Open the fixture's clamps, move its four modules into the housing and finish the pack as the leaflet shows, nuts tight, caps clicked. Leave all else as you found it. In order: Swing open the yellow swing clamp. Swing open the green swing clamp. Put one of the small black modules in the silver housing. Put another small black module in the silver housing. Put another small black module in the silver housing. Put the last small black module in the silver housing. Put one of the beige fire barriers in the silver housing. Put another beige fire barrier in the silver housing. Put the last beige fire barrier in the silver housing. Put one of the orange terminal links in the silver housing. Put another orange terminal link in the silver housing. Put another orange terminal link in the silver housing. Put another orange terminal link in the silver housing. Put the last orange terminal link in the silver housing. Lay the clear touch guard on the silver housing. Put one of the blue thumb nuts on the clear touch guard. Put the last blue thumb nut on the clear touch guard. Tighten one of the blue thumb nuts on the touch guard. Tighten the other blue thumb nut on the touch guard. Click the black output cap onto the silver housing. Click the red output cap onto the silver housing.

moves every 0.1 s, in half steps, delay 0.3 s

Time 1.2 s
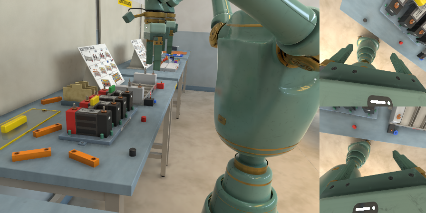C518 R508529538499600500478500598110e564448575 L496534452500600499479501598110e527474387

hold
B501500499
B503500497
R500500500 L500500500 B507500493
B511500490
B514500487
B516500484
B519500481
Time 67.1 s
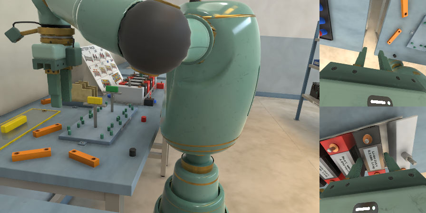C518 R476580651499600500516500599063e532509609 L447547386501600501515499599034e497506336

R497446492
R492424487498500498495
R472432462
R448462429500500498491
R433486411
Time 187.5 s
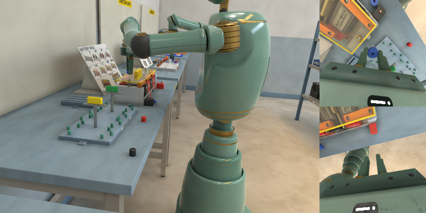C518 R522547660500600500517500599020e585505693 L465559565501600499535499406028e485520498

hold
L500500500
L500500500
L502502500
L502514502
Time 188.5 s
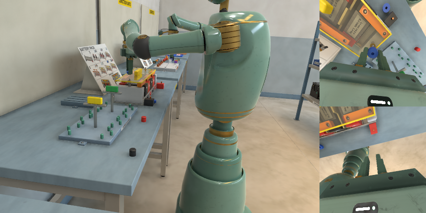C518 R522547660500600500517500599020e585505693 L465564573500600500535500406028e486524505

L502510500
L502510500
L500514500
L500516498498500500500
L500508500
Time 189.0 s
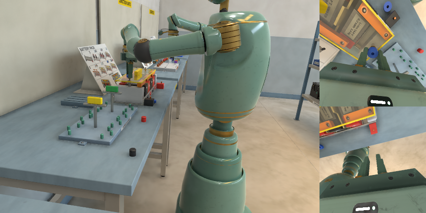C518 R522546659500600500517500599020e585505693 L465567573500600500535500406028e486526505

hold
hold
L498504500500544500500
L498504500500588500500
L498504500500602502500e512534510
L498504500500602500500
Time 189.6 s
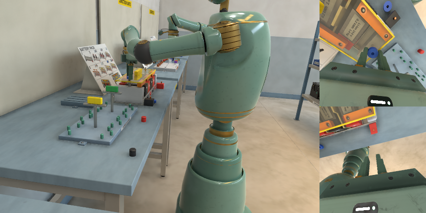C518 R522546659500600500517500599020e585505693 L465569573500600499522499402028e487528506

L498504500502602500500
L498504500502602500500e507516503
L498504500502602500500e502506500
L498504500502596500500
L498504500502560500500
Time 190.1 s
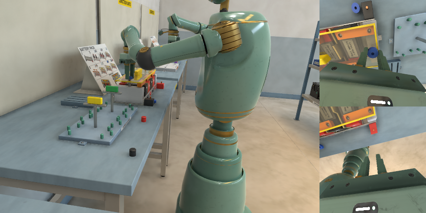C518 R522546659500600500517500599020e585505693 L465569573500600499432500427028e489534508

L498504500502522500500
hold
hold
L500500500500500500500
hold
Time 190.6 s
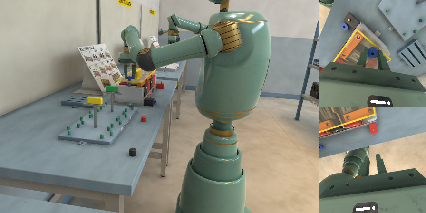C518 R522546659500600500517500599020e585505693 L465569573500600499406500465028e490535509

hold
hold
L498500500500500500514
L498500500500500500512
L500500500
hold
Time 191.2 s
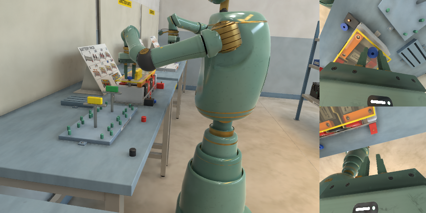C518 R522546659500600500517500599020e585505693 L465569573500600499406500465040e490535509

L502498500
R498504490500486500500 L502484500
R495510481500470498503 L500466498502498500500e486460488
R493516469499452496500 L498452490502488500500
R491520457499438496500 L499448480500474500500
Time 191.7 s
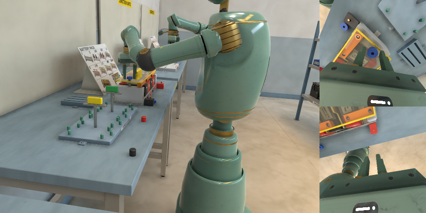C518 R522547659500600500512500599020e584505693 L465568573500600499406500465040e489534509

R488524453501432496500 L498460466500456500500
R488524451501428496503 L496476456500440500500
R486524452501426496500 L495488450500432498500
R486524454501428496500 L495492450502430498500
R488524453503428495500 L497494450500430500500
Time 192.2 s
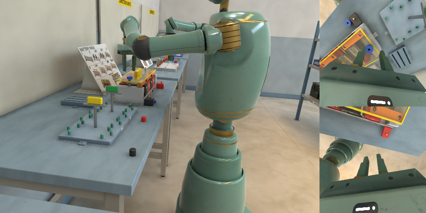C518 R519553648504600502456500590026e572503693 L464557566500600500422500437040e485521499

R486524454504428497503 L497494450500432500500
R486524454504426497500 L495492450500432500500
R486524454504426499500 L495494450500430498500
R484524454504428499500 L498494452500432498500
R484526452504428499504 L498494454500436500500
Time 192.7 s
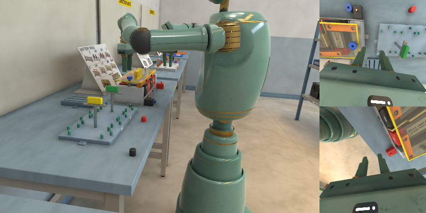C518 R515560635504599510408500539029e555505688 L463556552499600500479500402040e485514484

R484526452504428501500 L497496462500448500500e507490468
R484524452502428502500 L497496472500464500500
R484524454502428502500 L500496486500480500500
R484524452505428503503 L501498496
R485526450503426506500
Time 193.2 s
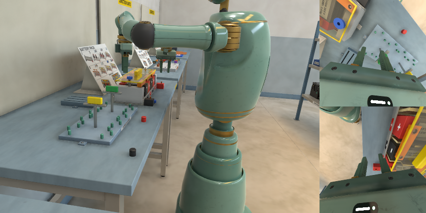C518 R510567621496599514405500470033e540512681 L462555541499600501532501405040e487510473

R483526450503426506500
R483524450503428506500
R483524450501428506504
R483526450501428504500
R483526448499428506500
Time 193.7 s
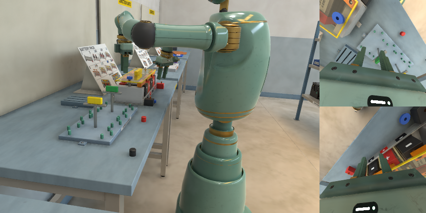C518 R505574608483598511447500415036e531522672 L462554540499600500535501406040e487509473

R485524448499426506500
R485524448499426506503
R485526448497428507500
R487526447495428507500
R487524447495428505500
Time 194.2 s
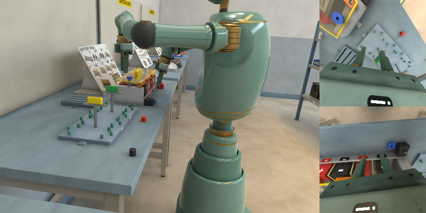C518 R500582593475597497515501401043e529535665 L462554540499600500535501406040e487509473

R490522451495434505503
R491518461495446505500
R493514473496460503500
R497508484498476500500
R499502494498492500500
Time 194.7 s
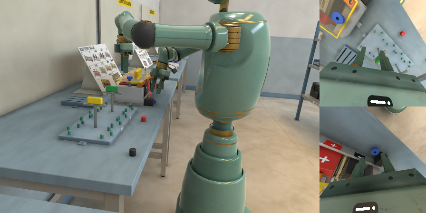C518 R497588580479595479571500429046e530545660 L462555540499600500535501406040e487509473

hold
hold
hold
hold
hold
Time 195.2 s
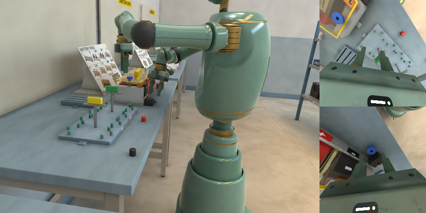C518 R496589577481595476578500437046e529546659 L462555540499600500535501406040e487509473

R500504500
R500510500
R502512500
R500510500
R500510500
R500510500
R500510500
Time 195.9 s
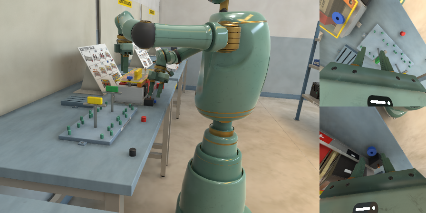C518 R496592578481595476578500437046e530547659 L462555540499600500535501406040e487509473

R500510500
R502510500
R502510500
R502510500
R500510500
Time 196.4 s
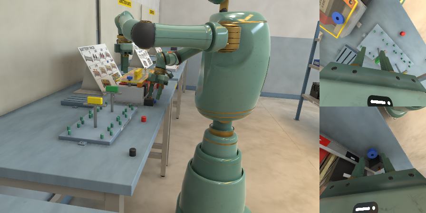C518 R496595577481595476578500437046e531549659 L462555540499600500535501406040e487509473

R500510500
R502512500
R502510500
R500506500
R500502500
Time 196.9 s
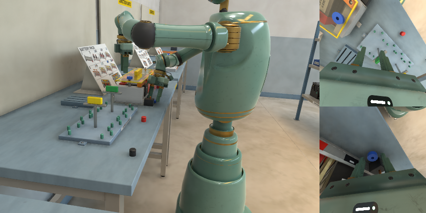C518 R496598577481595476578500437046e532550658 L462555540499600500535501406040e487509473

hold
hold
R500500500500500502471
hold
R502500500
hold
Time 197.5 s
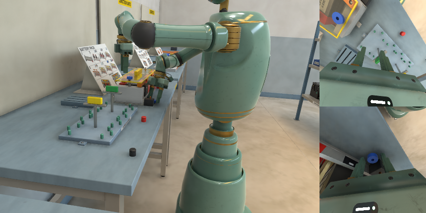C518 R496599577480595476578500437031e533551658 L462555540499600500535501406040e487509473

hold
R500500500
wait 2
R500474500
R498446500502500498500
R501418506e473456507
R503400516500504498500
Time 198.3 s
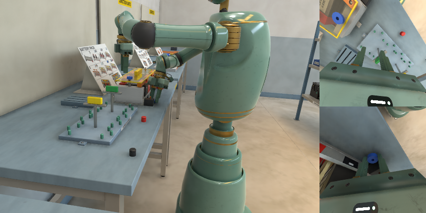C518 R496598577480595476578500437028e532550659 L462555540499600500535501406040e487510473

R509408549500512500500
R514426581500518500500
R516446603500524498500
R513460613502528498500
R502470617502528498500
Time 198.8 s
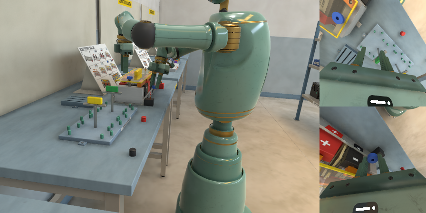C518 R497574588478595478572500431028e531535668 L462555540499600501535501406040e487510473

R492474617502528498500
R482478617500528500500
R471480617500528500500
R467482615502530500500
R465484614502530500500
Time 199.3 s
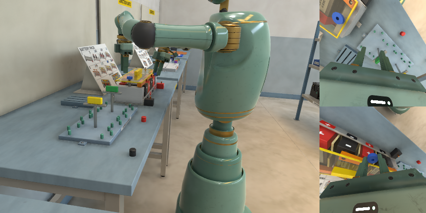C518 R497566616474595483554500416028e554524686 L462555540499600501535501406040e487510473

R465484614502528500500
R465482616502528500500
R465482614500528502500
R467484605500526502500
R476488583502520500500
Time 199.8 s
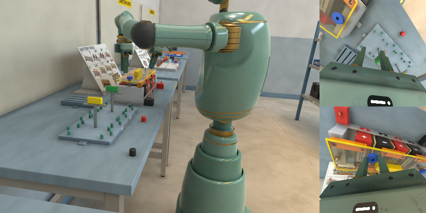C518 R488561648472595490529499404028e565518691 L462555540499600500535501406040e487510473

R482492558502514500500
R491494530502508502500
hold
hold
hold
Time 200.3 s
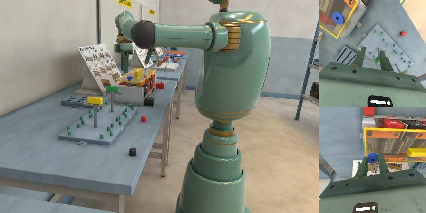C518 R480558671470595496510499401028e567517691 L462555541499600500535501406040e487510473

R500500498
R498504498
R496508499
R495508497502500502500
R495508497
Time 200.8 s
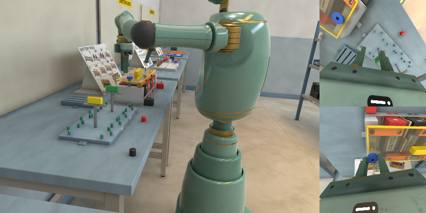C518 R480558671470595496510499401028e566517691 L462554540499600500535501406040e487509473

R495508497500498502500
R498510498
R500510500
R500510500
R500510500
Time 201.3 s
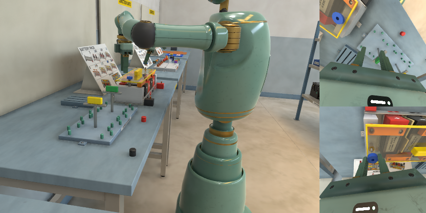C518 R479561671469595497511500401028e566518691 L462555540499600500535501406040e487509473

R502510500
R502510500
R502510500
R502510500
R502510500
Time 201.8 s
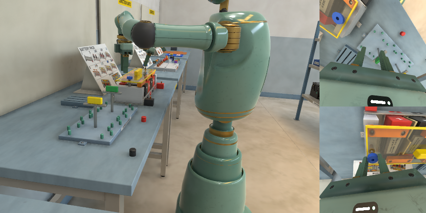C518 R479564671469595497511500401028e566519691 L462555540499600500535501406040e487510473

R502514500
R500500500500500500500
hold
hold
hold
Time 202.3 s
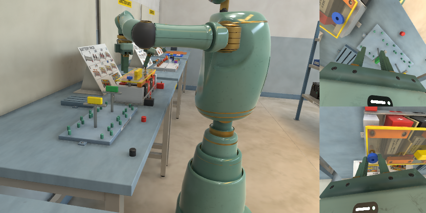C518 R479565671468595497511501401028e566519691 L462555540499600500535501406040e487510473

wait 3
R502502498500500498500
R502504498
hold
R502506500
hold
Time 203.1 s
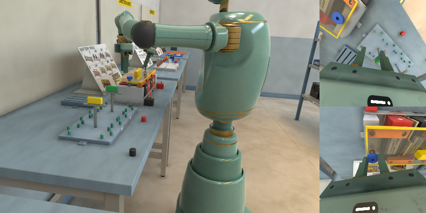C518 R479565671468595497511501401028e566519691 L462554540499600500535501406040e487509473

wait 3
R502506498
hold
hold
R499506496
R498506498
R498506500
hold
R500506502
R499506504
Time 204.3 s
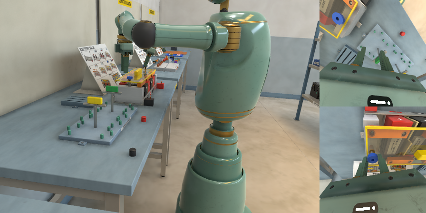C518 R479565671469595497511501401028e566519691 L462554540499600500534501406040e487510473

R501506504
R503506504
R505506503
hold
R506506501
hold
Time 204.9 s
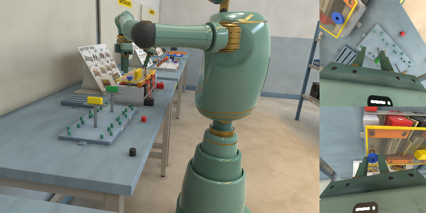C518 R479565671468595497511500401028e566519691 L462555540499600500535501406040e487510473

hold
R500500498
R500502498
R500504500
R500506500
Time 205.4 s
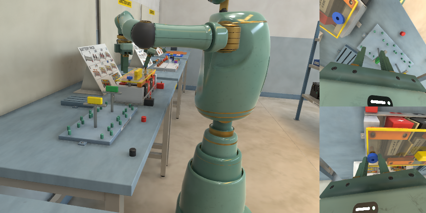C518 R479566671469595497511500401028e567519691 L462555540499600500535501406040e487509473

R502506500
R502506500
R502508500
hold
R500508500
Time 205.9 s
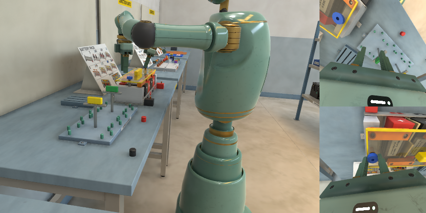C518 R479567671469595497511500401028e567520691 L462554540499600500535501406040e487509473

hold
hold
hold
R500506500498500500500
R500500500500500500500
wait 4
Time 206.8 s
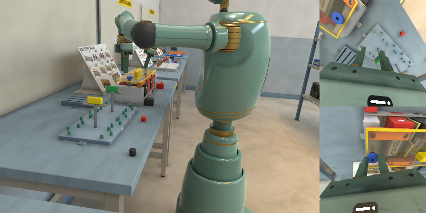C518 R479567671468595497511500401028e567520691 L462555540499600500535501406040e487510473

R500500500500500500515 L501500506500482500500
R500496500500500500512 L502502512500462500500
R500480500501496496500 L501502518500444500500
R500464500502492489500 L502500522500432500500
R500464500504480475500 L502500524500428500500
R502472500507468460504 L502502522502428498500
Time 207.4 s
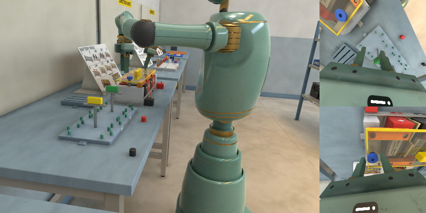C518 R479566671469595497511500401040e566519691 L462555542499600500552501415040e487507475

R502480500510468462500 L502502522502426498500
R500484500509474472500 L502502522500426500500
R502490500506486485500 L504500524500428500500
L502500526500426500500
L502500526500426500500
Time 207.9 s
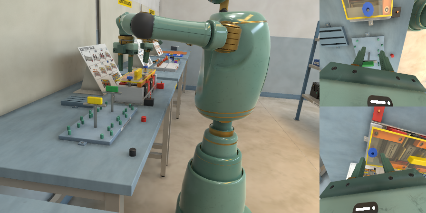C518 R479559671496600499533500406044e550517686 L462556549500600500595500469040e486500481

L502502524502426500503
L502502522502426500500
L504500522500428500500
L504500524500428500500
L502500524502426500500
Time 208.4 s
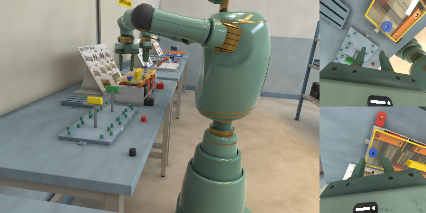C518 R479558671500600500537500407044e549516686 L463556556500600500589500545043e486494488

L502502524502426500500
L502502524500426500500
L504500524500426500500
L502500524502428500500
L502500524502428500500
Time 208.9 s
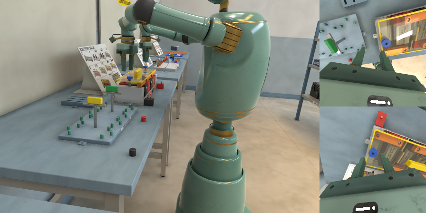C518 R479558671500600500537500407044e549516686 L463557562500600500544500590043e487488496

L502502522500426500500
L502502522500428500500
L502500522502432500500
L503500518502444500500
L502500512500460500500e500504512
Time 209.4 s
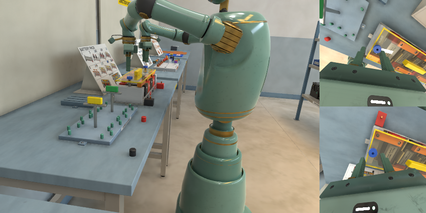C518 R479558671500600500537500407044e549516686 L463558569500600499475501597043e489483505

L501500506500478500500e496512501
hold
hold
hold
hold
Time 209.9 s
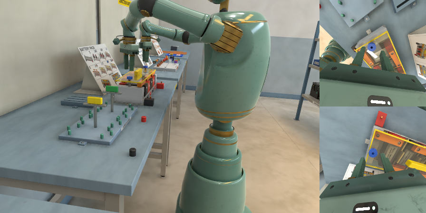C518 R479558671500600500537500407044e549517686 L464558572500600500439500580043e489483507

hold
R502516500 L506516501
R504530499 L510534500498500502500
R504532499 L508538501
R502528500 L506534501
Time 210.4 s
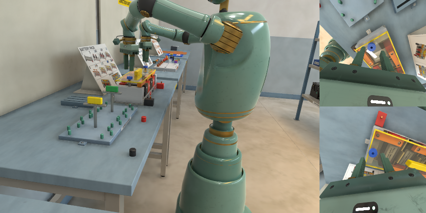C518 R479559671500600500537500407044e549517686 L464559572500600500440500580043e489483508

R502526500 L502530500
R502522498500500500473 L500526498500500500474
R502512500 L502516500
R500504500 L502504500
hold
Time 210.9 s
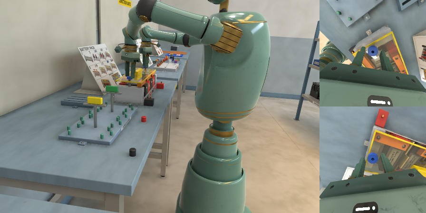C518 R480567671500600500537500407029e550521686 L465569572500600499440500580029e488488509

R500504500500508500500 L502504500500508500500
R500504500500546500500 L502504500500548500500
R500504500500588500500 L502504500500590500500
R500504500500606502500 L502504500500610500500
R500504500500610502500 L502504500500614500500
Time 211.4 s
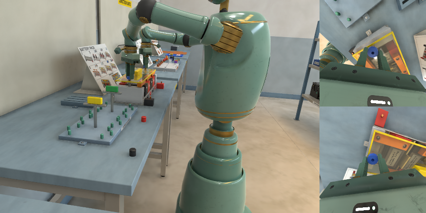C518 R480567671500600500513500401028e550520686 L465569572499600499461500592028e487489508

R500504500502610500500 L502504500498614500500
R500504500502610500500 L502504500498614500500
R500504500500610500500 L502504500498614498500
R500504500500610500500e500482502 L502504500498614498500
R500504500502610500500 L502504500498614500500
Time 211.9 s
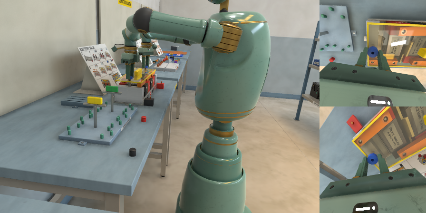C518 R480567671499600500421499438028e551517686 L465569572499600500563500578028e485499504

R500504500502610500500 L502506500498614500500
R500504500500610500500 L502506500498614500500
R500504500500610500500 L502506500500614500500
R500504500500610500500 L504506499500614500500
R500504500500610500500 L504506499498606500500
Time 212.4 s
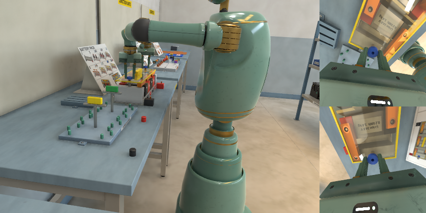C518 R480567671499600500404499527028e551514687 L465569572500600500600500492028e484508503

R500504500500610500500 L504506499500566500500
R500504500500610500500
R500504500500610500500
R500504500500610500500e500484500 L504506499500502498500
R500504500500610500500
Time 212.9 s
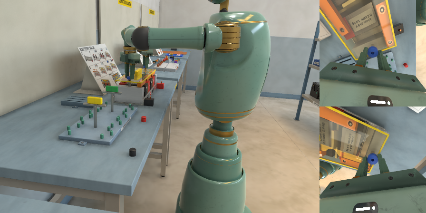C518 R480568671499600500475500597028e551511687 L465569573499600500570500428028e484514503

R500504500500610500500
R500504500502610500500
R500504500502602500500
R500504500500564500500
hold
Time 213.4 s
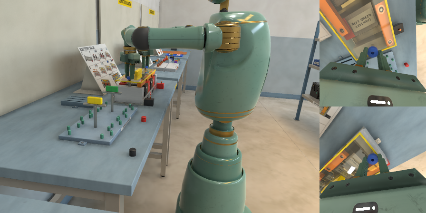C518 R480568671499600500571500570028e551507687 L465569573500600500569500428028e484514503

hold
hold
R500502500500502500515 L504504499500500498515
R500502500500494500512 L504502499500492498511
R500500500500452500500 L502502500500456500500
R502498500500408500500 L500498500500418500500
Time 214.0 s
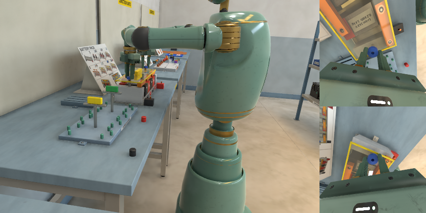C518 R480568671499600500588501548028e551507687 L465569573500600500569500428028e484514503

R502498500502390500500 L502498500500402500500
R502498500502386500500 L502498500502398500500
R502500500500386500500 L500498500502396500500
R500500500500386500500e500506500 L500498498500396498500e501466506
R500500500500386500500 L502498500500398498500
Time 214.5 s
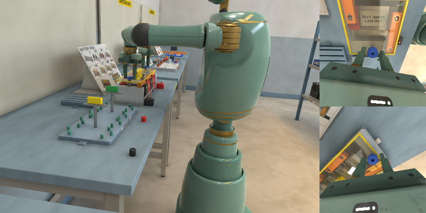C518 R480568671499600501527499596040e551509687 L465569573500600500600500492039e484509503

R500498500500386498500 L500498500502398500500
R502500500502386500500 L500498500502398500500
R502500498500386500500 L502498500502398500500
R502500500500386500500 L502498500500398500500
R500498500500386500500 L502500500500404500500
